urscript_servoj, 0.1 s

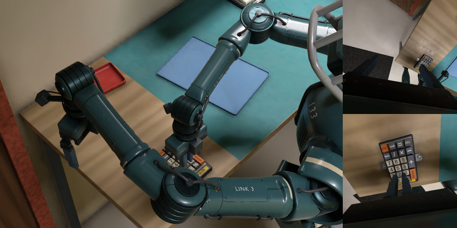R joints 96 -9 -105 77 -80 76 101, 401 128 62, 0 0 -100, -28 -96 0, 12. L joints 120 43 -103 64 -73 106 -159, 536 339 306, 0 0 -100, 0 -100 0, 110. Torso joints 386. Base. Camera 0 896 1340, 31 -54 -78, -88 -48 -2
servoj([1.6791, -0.1610, -1.8306, 1.3435, -1.4002, 1.3277, 1.7575]) # right
rq_move(228) # right
servoj([2.0901, 0.7454, -1.8050, 1.1198, -1.2821, 1.8470, -2.7697]) # left
rq_move(0) # left
set_torso([0.386])
set_base([0.000, 0.000, 0.0000])

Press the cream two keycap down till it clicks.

servoj([1.7232, -0.1481, -1.7926, 1.3602, -1.3683, 1.3675, 1.7585]) # right
rq_move(135) # right
set_base([0.000, 0.000, -0.0002])
